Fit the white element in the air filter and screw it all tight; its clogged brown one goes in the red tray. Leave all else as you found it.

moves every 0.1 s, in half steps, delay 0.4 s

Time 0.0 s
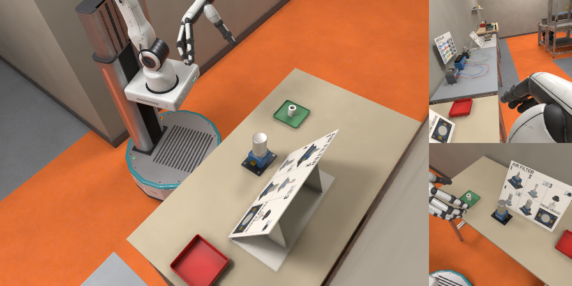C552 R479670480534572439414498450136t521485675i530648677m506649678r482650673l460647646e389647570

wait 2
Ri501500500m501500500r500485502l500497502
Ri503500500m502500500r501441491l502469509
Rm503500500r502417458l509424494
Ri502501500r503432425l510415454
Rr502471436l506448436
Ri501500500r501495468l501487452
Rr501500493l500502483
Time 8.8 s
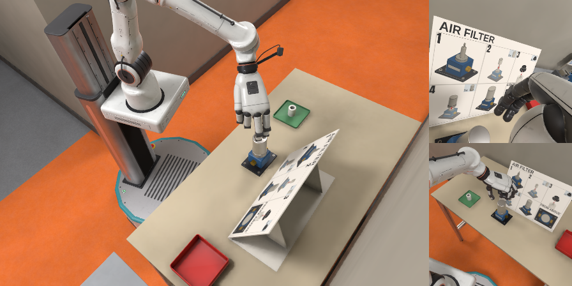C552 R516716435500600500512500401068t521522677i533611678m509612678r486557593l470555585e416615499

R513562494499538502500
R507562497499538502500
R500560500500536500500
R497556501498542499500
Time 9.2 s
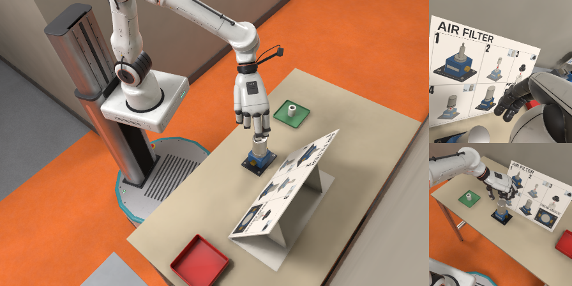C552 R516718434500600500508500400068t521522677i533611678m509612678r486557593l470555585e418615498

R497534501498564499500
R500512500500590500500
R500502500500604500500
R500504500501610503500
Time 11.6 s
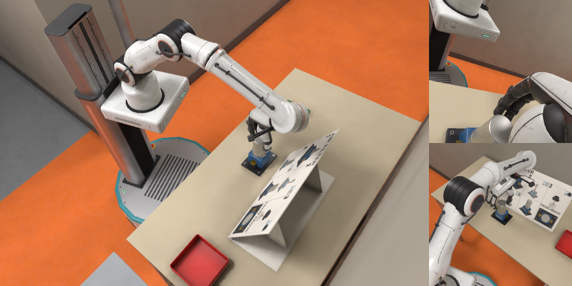C552 R518738433500600500468500595052t521529677i533603678m509603678r486557594l470555585e455647463

R497498501500494500500t504537488i498479494m499480493r500500496l501500496
R497498501498474499500r500500496l501501496
R497498501498440499500t503537488i497478494m500480493r500500496l501501496
R498498499500414500500t501537488r500500496
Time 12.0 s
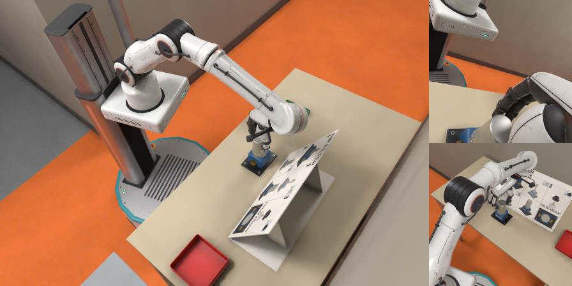C552 R518738433500600500468500595044t521534676i534600678m509600678r486557592l470555583e455647463

R498498499499402502500t499538488m501482494r500501496l500501497
R498498499499396502500t499537488i498479495r499501496l500501497
R500498500499392502500t501535489m500482494r499501496l500501497
R500498500499390502500t502533490i498481495m500483494l500501497
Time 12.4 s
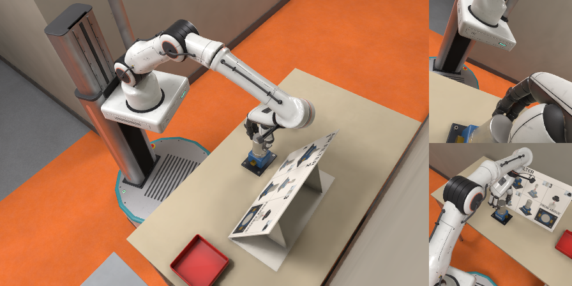C552 R518738433501600501434500575042t524535676i533599678m508598678r486557586l470556578e459649466

R498498499497388501500t502531491i497483496m500484494r500502498
R498498499497390501500t502529492i497484496m500485495r500502498l500501498
R497498501497390501500t503528492i498485496l500501499
R497498501497392501500t503527493i498486497m500486496r499502499
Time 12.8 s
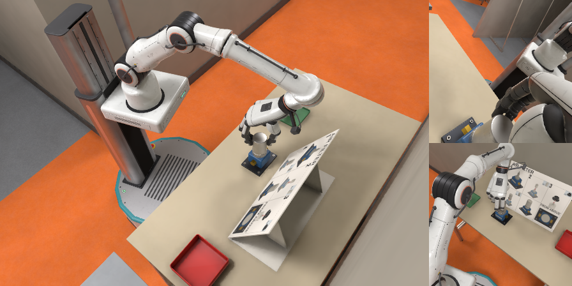C552 R518738433501600502401501517043t521535676i534599678m509599678r486557582l469558574e462647473

R497498501498396499500r499502499
R497498501499398497500t504531492i498485497m499485495
R496498499501398498500t504532491i498485496
R496498499501402498500t504531491m500486495
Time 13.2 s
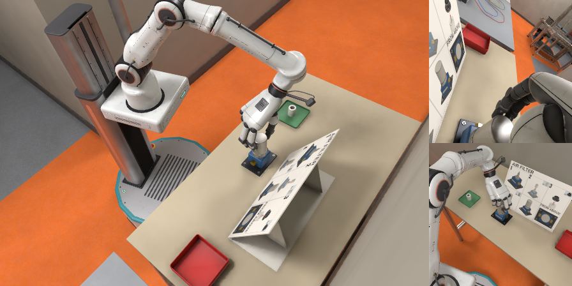C552 R518738434500600501422500438043t520534676i534598678m509598678r486559580l469559572e453634486

R496498499499404497500t503530492i498486496
R496500499499406497500
R496498499502424497500t503532491
R496498499502464497500
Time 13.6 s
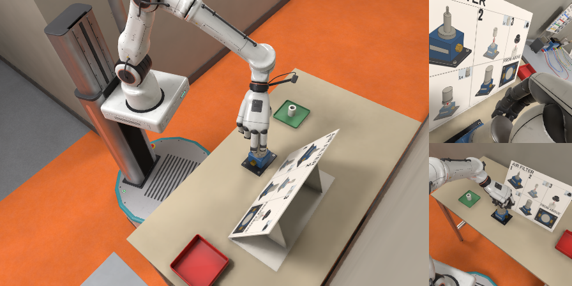C552 R518738434499600501497501400043t521533676i534597678m508598678r485561579l469559572e431620494

Rt503533490i497484496m500485495
hold
hold
Rt501519496i499491498m500491497
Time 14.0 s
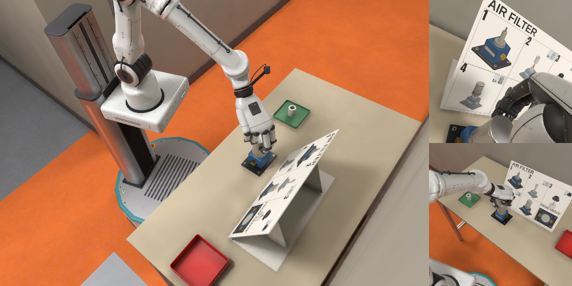C552 R518738434499600500547500412043t521533676i535598678m509598678r485561579l469559572e421616496

Rt500502500i500499500m500499500
R498500499500502500500t500499500i500501500m500501500
R497500501500504500500t500499500i500501500m500501500
Rt500499500i500502500m500502500
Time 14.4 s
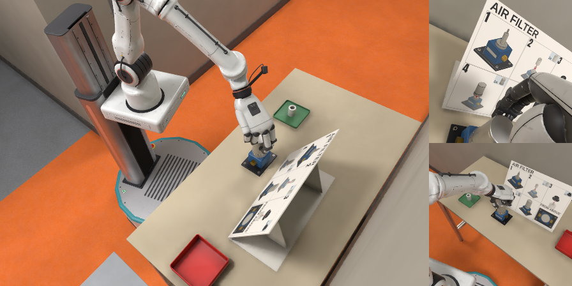C552 R518738434500600500548500412043t521533676i534598678m509598678r485561579l469559572e420616496

R498500499500510500500t500498500i500502500m500502500
R500500500500542500500t500495500i499506500m500506500r500499502l500499502
R500498500500576500500t500496500i499505500m500505500r500497509l501497508
R502496501499592502500t500498500i499503500m500503500r500499507l501498505
R502498501498596503500r500499504l502497505
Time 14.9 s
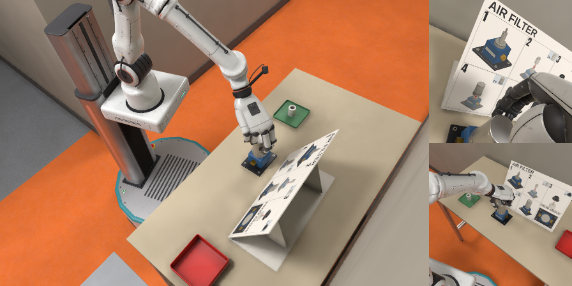C552 R518738434500600500545500411049t521531677i535601678m509601678r485561579l469559572e420616496

R502500501499600502500r500500503l501498504
R500502500501602503500
R500500500501602503500r500500503
R500500500501606503500r500500503l501501502
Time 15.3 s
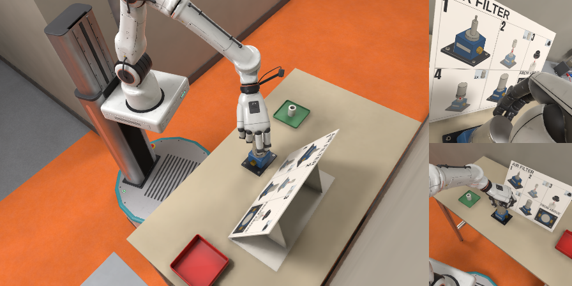C552 R518737433501600500491500400057t521527677i534606678m509606678r485559587l469557578e434621494

R498502499502606501500r500500503
R499502497502606501500r500499502l500501502
R498502499502608501500r500499502l500500501
R498502499503610499500
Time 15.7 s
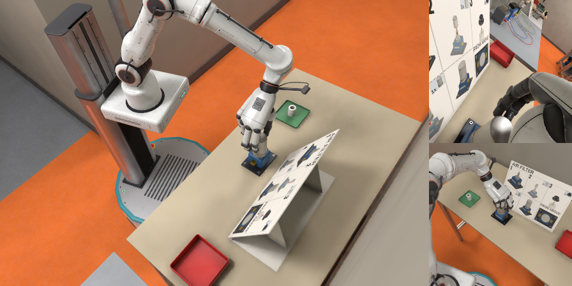C552 R518737433501600499430500428057t521527677i534606678m509606678r486558590l470554582e448629490

R497500498503608499500
R497498498503606499500
R497500498501602498500
R497498498501598498500
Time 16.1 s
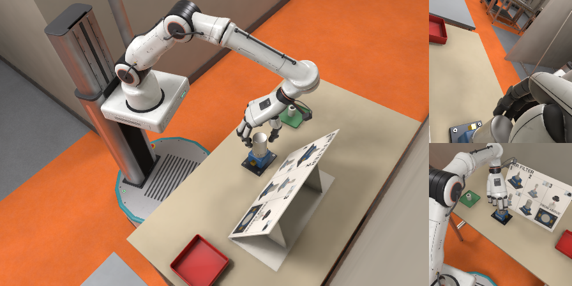C552 R518738434500600499401500511057t521527677i534606678m509606678r486557594l469555584e462647475

R497496498502590497500t500503500i500497500m500497500
R497496498501558496500t500509500i500491500m500491500
R497496501501524496500t500502500i500499500m500499500
R499496502501500496500t500506499i500498499m500498499r500500498l501500498
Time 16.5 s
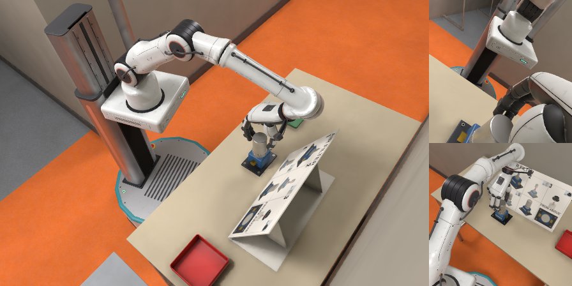C552 R518738433499600499430500572057t521527677i534606678m509606678r486557594l470555585e461650467

R500496500502486497500t501511498i499496499m500496498r500500496l501501496
R500498500501454498500t501517497i499491499m500491498r500500496
R499498502501422498500t501515497i499492499r500500496l501501496
R499498502500404500500i499491498m500491498r500500496l501501496
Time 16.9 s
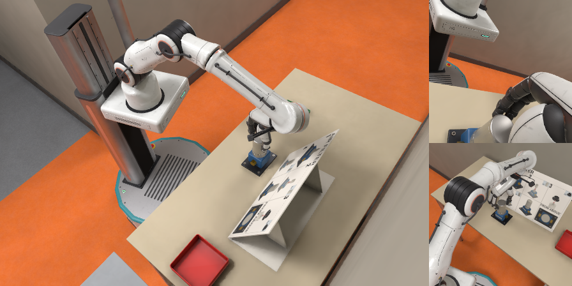C552 R518738433499600500468500595049t521531677i534602678m509602678r486557594l470555584e455647463

R499500502499400502500t500515497r500501496
R499500502497396501500r500501496l500501497
R499498502497392501500r500501496l500501497
R499498502498390503500
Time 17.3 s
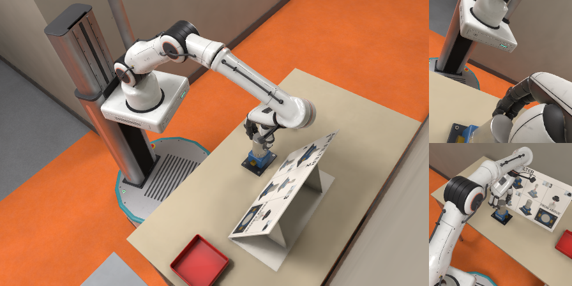C552 R518738433501600501432500574045t522534676i533601678m509600678r486557589l470556579e460650467

R498498499498390503500r500501496l500501497
R497498501497390501500
R497498501498390499500
R496498499497394501500i500493499m500493498r499502499l500501499
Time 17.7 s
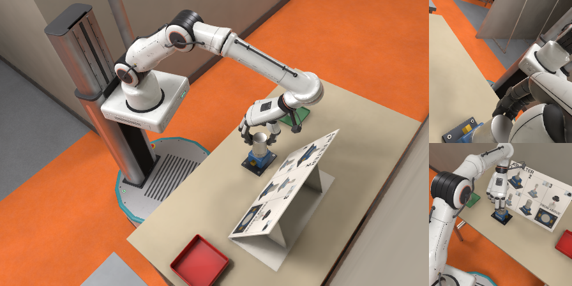C552 R518738433502600501401502514044t522534677i533600678m509600678r486558584l470558576e461645476

R496498499497396501500
R497498498498398499500
R497498498501400498500
R496498499501400498500
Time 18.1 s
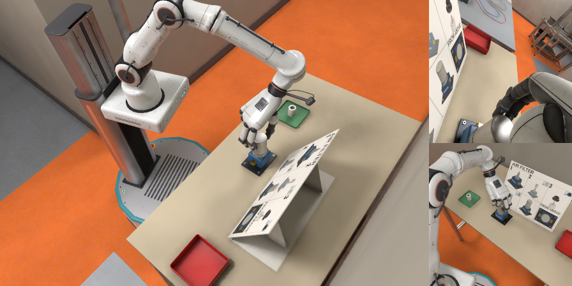C552 R518737434500600501429501429044t521534677i533600677m509600678r486559580l469559573e447629490

R496500499499404497500
R496500499501412496500
R496498499501444496500
hold
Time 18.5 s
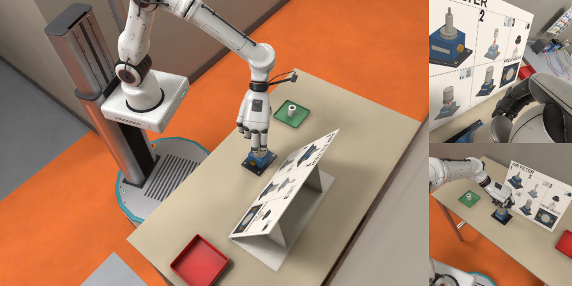C552 R518737434499600501498501400044t521533677i534599678m509599677r486560580l469560572e429619495

hold
hold
R498500499500502500500t500508498i499497499m500497499
R498500499500504500500t501500500i500499500m500499500
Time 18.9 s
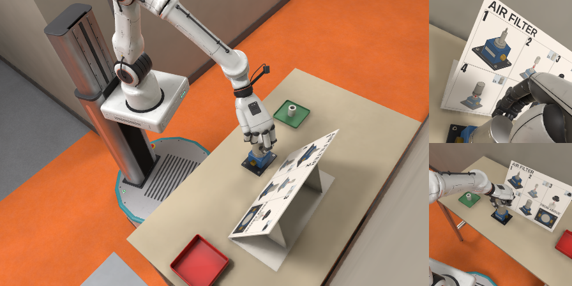C552 R518737434499600500548500412044t522533677i534599678m509599677r486560580l469560572e419616496

R498500499500504500500t500499500i500501500m500501500
R498500499500510500500t500499500i500502500m500502500
R497500501500542500500t500499500i500503500m500503500
R498498499500576500500t500498500i500503500m500503500
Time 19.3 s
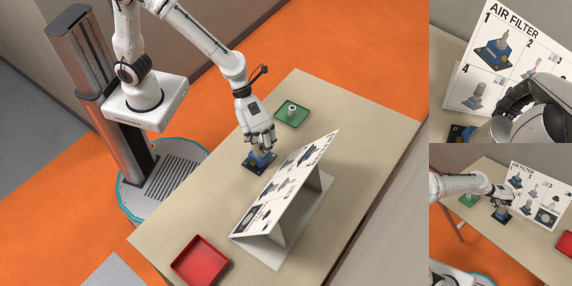C552 R518737434500600500548500412045t522533677i534599678m509599677r486560580l469560572e419616496

R503498499497594501500t500496500i500504500m500503500r500499502l501497503
R503500499498598503500m500503500r500497509l500498504
R502500501501598503500i499501500l501497508
R500500500501602503500i499500500r500499505l500499505
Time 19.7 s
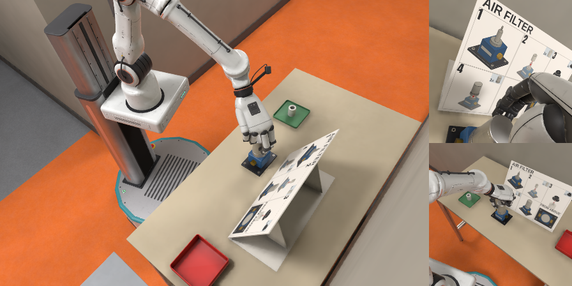C552 R517737434500600501527500404050t522530677i534602678m509602678r486560580l469560572e425618495

R499500502501604503500r500500503
R500502500501604503500r500500503l501500502
R500502500501608503500r500500503l501500502
R498502499502610501500t500501500r500500503l501500502
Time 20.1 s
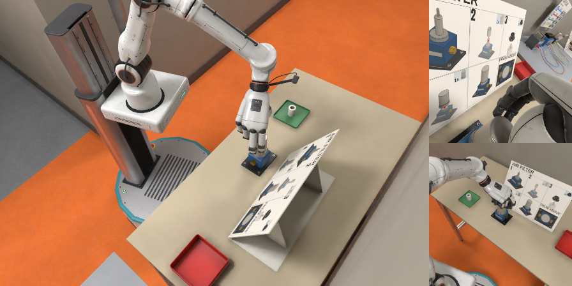C552 R518737433501600500463500407057t522527677i534606678m509606678r486557587l469557577e438623493

R498500499502608501500r500500503l500500503
R498500499503608499500r500500502
R499502497501608498500l501499502
R497500498501606498500
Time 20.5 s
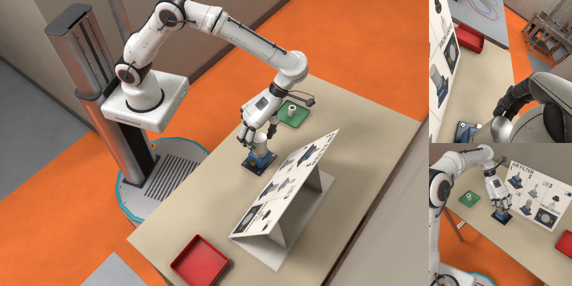C552 R518737433500600499408500461057t522527677i534605678m509606678r486557591l469556581e456637484

R497498498501602498500
R497498498502600497500
R496498499502588497500t500503500i500498500m500498500
R496496499502558497500t500509500i500493500m500492500
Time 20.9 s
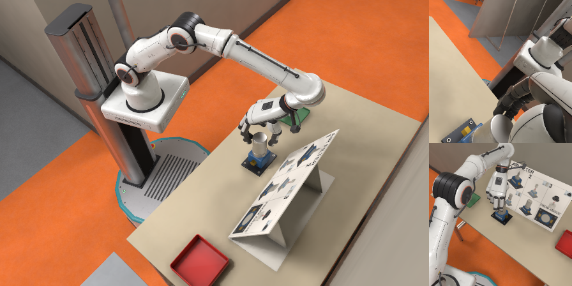C552 R518737433499600499409500541056t522527677i533605678m509606678r486557594l469556584e462649472

R498494499502522494500t500502500i500501500m500499500
R499496502501502496500t500506499i500498500m500498499r500500498l500501498
R499496502501486498500t500511497i499495499m500495498r500500496l501500496
R499498502501454498500t501516497i499492499m499492498r500500496l501501496
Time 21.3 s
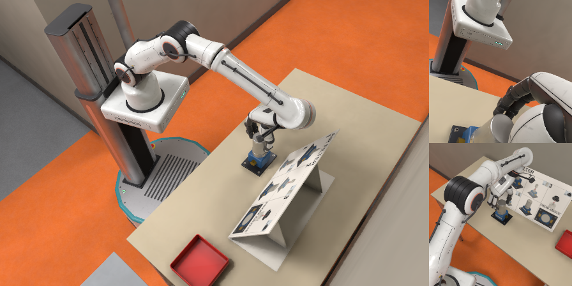C552 R518738433498600499464500593053t522529677i533604678m509605678r486557594l470555585e455647463

R500498500501422498500r500500496l501501496
R501498503500404500500i500493499r500500496l501501496
R501498503499400502500t500515497m500493498r500501496
R501498503499394502500i499492499r500501496l500501497
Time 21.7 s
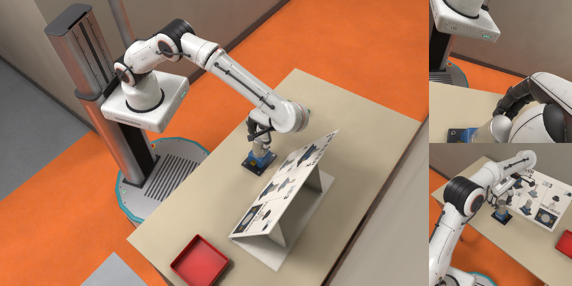C552 R518737433500600500464500593047t522533676i533602678m509602677r486557592l470556583e455647463

R499498502499392502500r500501496l500501497
R498498503497390501500
R496498502497392501500r499501496l500501497
R496498502497388501500
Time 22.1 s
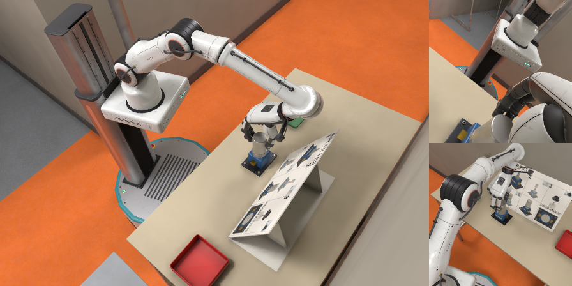C552 R518737433501600501415501552045t523534676i534601678m508601677r486557587l470557578e461649469

R497498501499388502500
R496498499499390502500t499515497i500494499r500502499l500501499
R496498499498392499500
R496498499498396499500
